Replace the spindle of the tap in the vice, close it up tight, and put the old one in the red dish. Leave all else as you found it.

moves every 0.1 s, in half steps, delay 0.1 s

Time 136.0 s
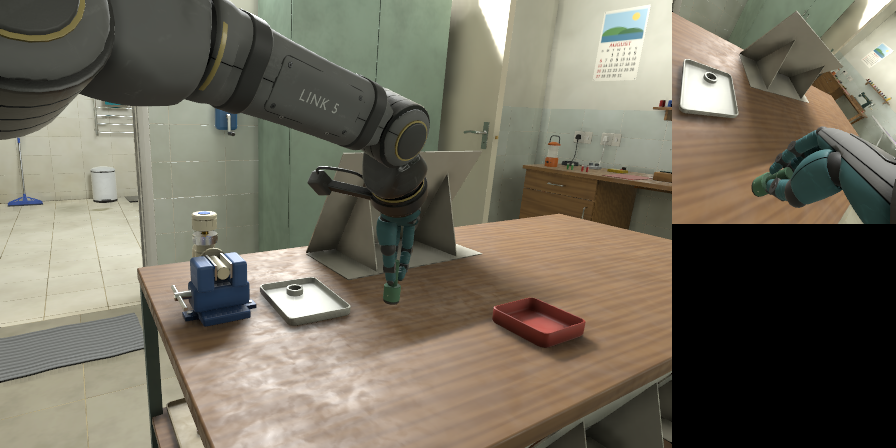C513 R522550388500600500541500591004t513531604i520547605m505548605e461492306

B502493503
B503485506
B504476510
B505468514
B507462517
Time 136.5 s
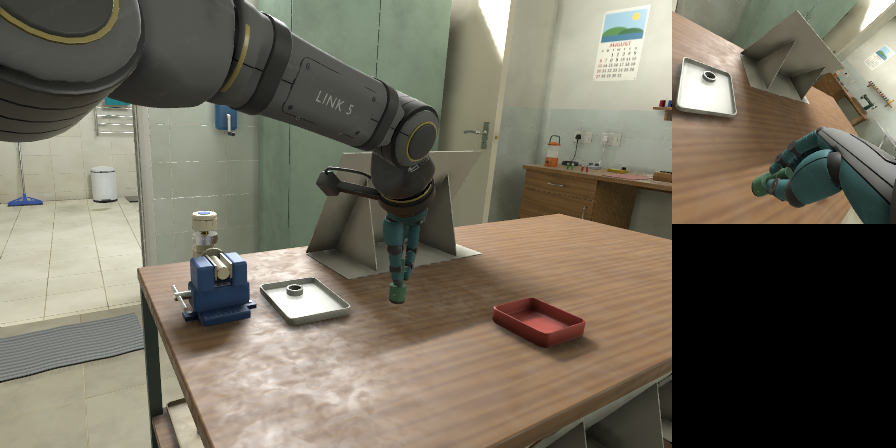C513 R527550390500600500538500592004t513531604i520547605m505548605e469492306

B508455519
B509449522
B510443525
B511439527
B512435528
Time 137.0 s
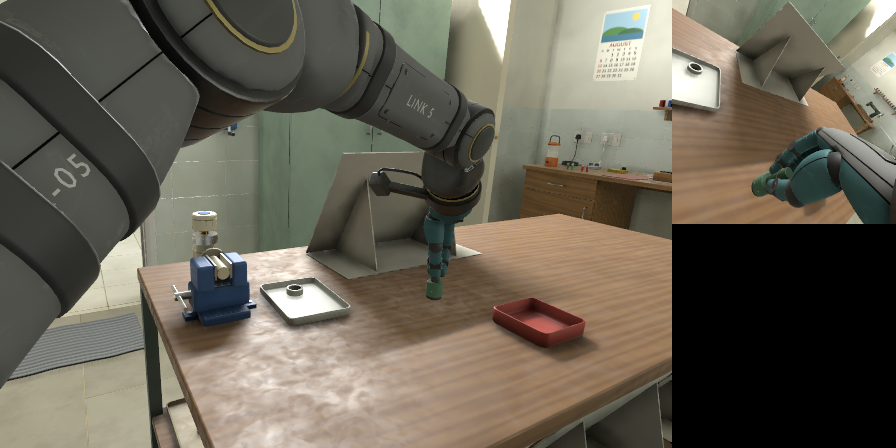C513 R542550396500600500530500595004t513531604i520547605m505548605e492492307

B513432530
B514430531
B514429531
B513429531
B513430531
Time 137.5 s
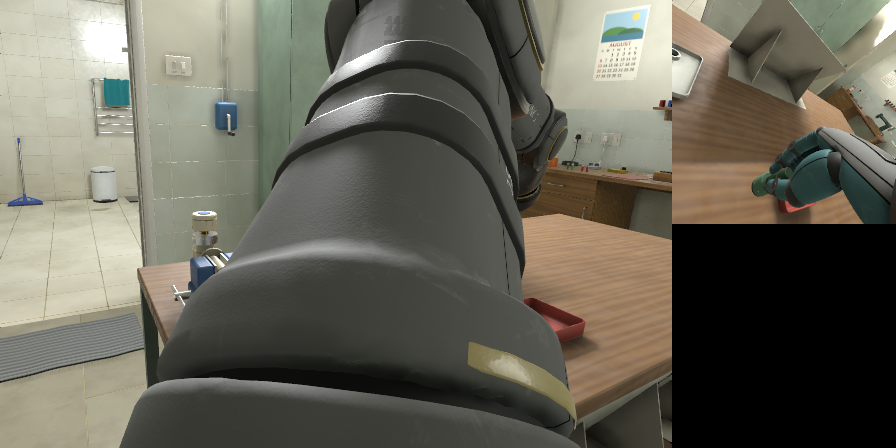C513 R562550405500600500519500598004t513531604i520547605m505548605e522492312

B513431530
B512433529
B511437528
B511442526
B510447523
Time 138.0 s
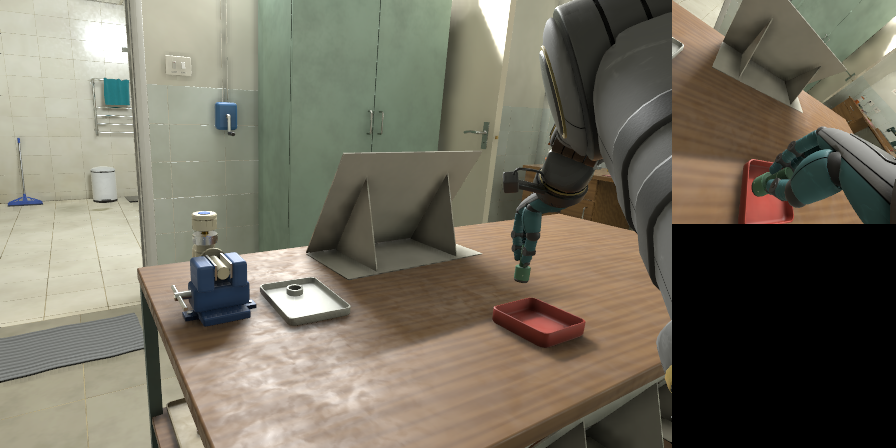C513 R578550415500600500510500600004t513531604i520547605m505548605e549492319

B509452521
B507458518
B506465515
B505472512
B503480509
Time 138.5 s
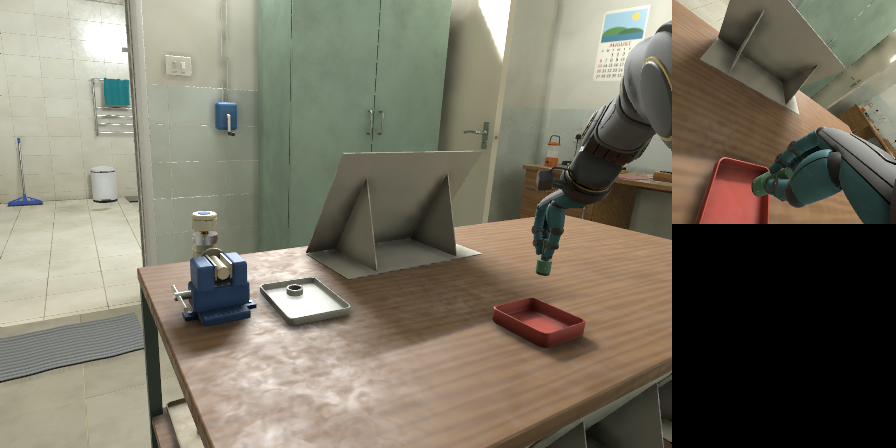C513 R589550424499600500503500600004t513531604i520547605m505548605e566492325

B502489505
hold
hold
hold
hold
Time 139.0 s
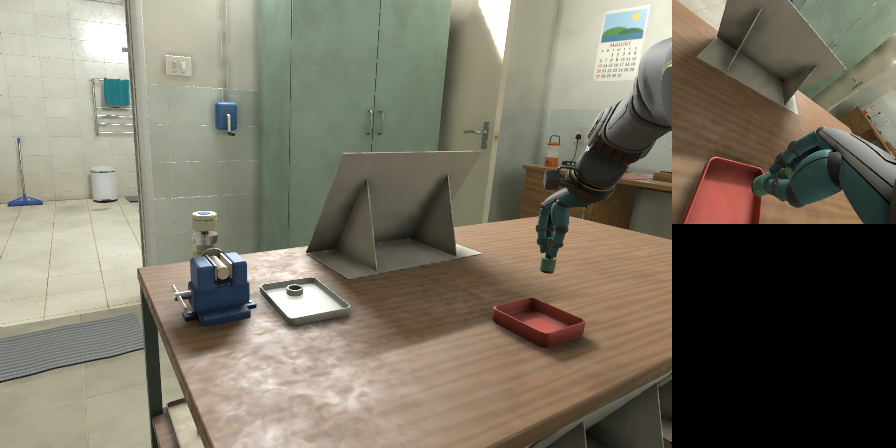C513 R591550425500600500502500600004t513531604i520547605m505548605e568492326

R502508500
R502518500
R502540500
R502558500
R502574500
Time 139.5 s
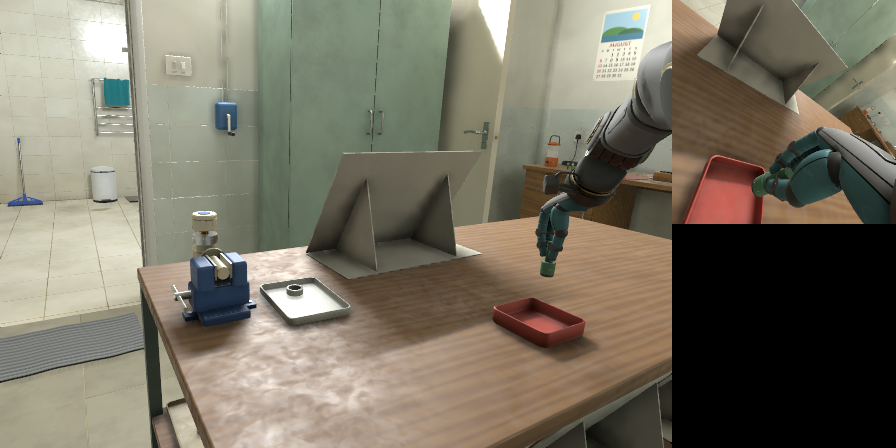C513 R591555425500600500502500600004t513531604i520547605m505548605e568493327

R504582500t500509497m500493497
R504584500
R504582500
R502566500
R500548500
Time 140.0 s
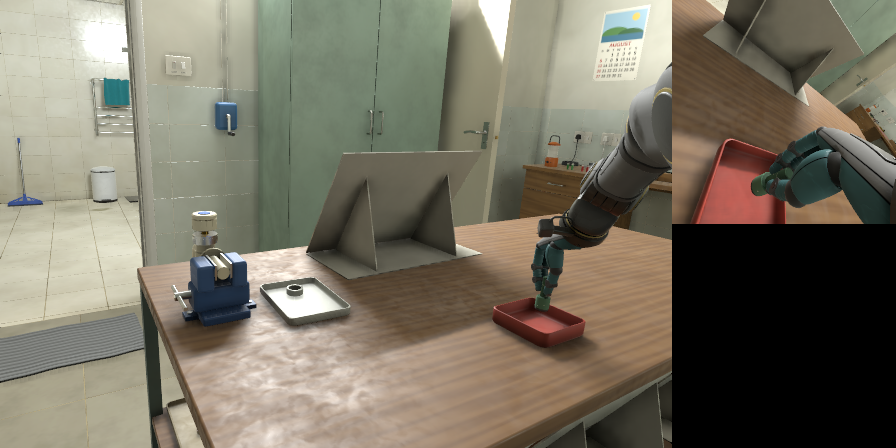C513 R592570425500600500502500600004t513531604i520547605m506548605e570498330

R500530498
R500518498
hold
R500504500
hold
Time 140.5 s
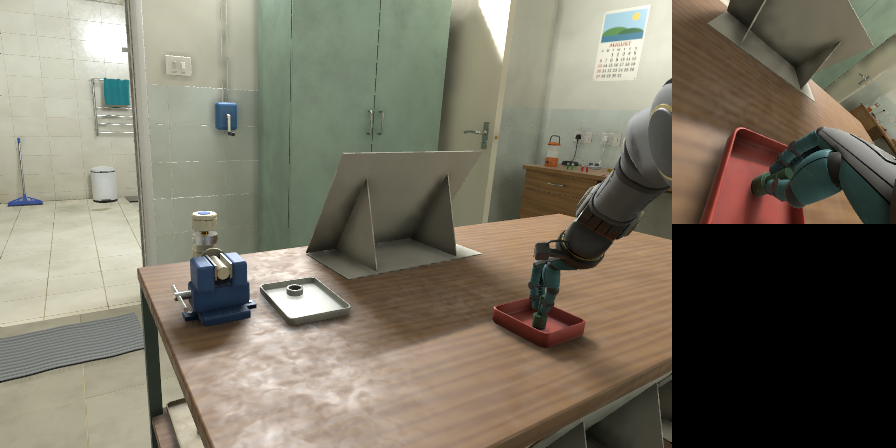C513 R591575425500600500502500600004t513530604i520547605m506547605e570499330

hold
Rt500507498i499497499m499495498
Rt500502499i500499499m500498499
Rt500499500i500501500m500501500
Rt500499500i500502500m500502500
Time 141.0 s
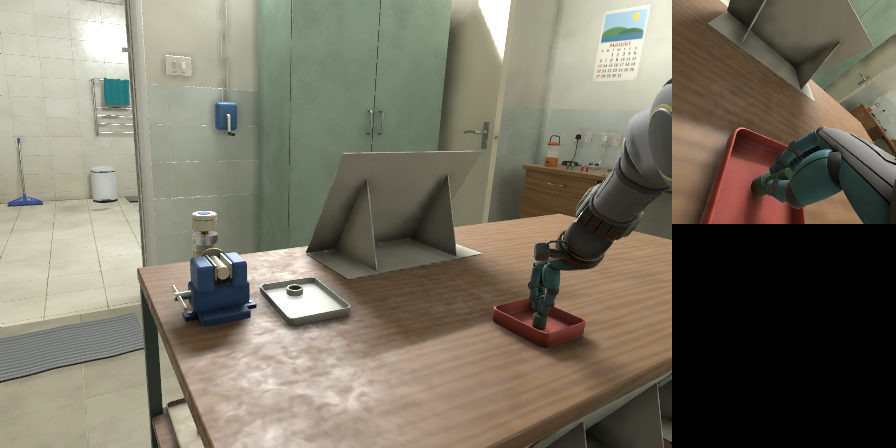C513 R591576425500600500502500600006t513529605i520547605m506548605e570499330

Rt500499500i500502500m500503500
Rt500498500i500503500m500503500
Rt500494500i500506500m500506500
Rt500489500i500511501m500511501
Rt500485500i500516501m500515500
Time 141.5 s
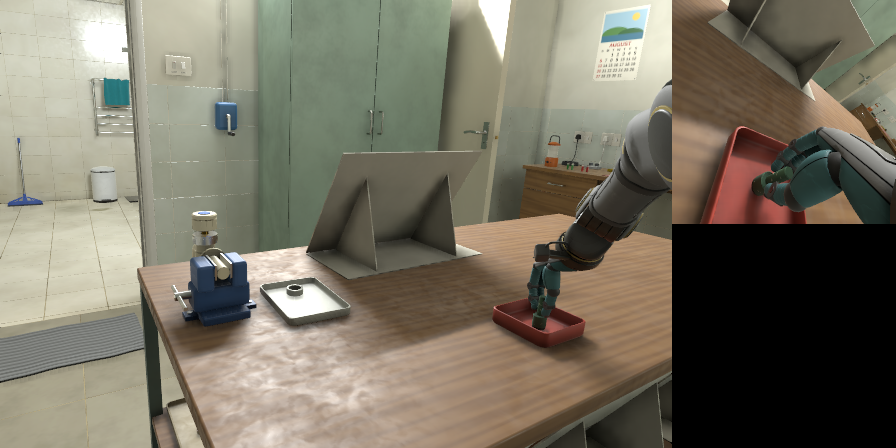C513 R591576425500600500502500600019t513523605i520555605m506555605e570500330

Rt500487500i500513500m500513500
hold
hold
hold
Ri500501500
R500498500
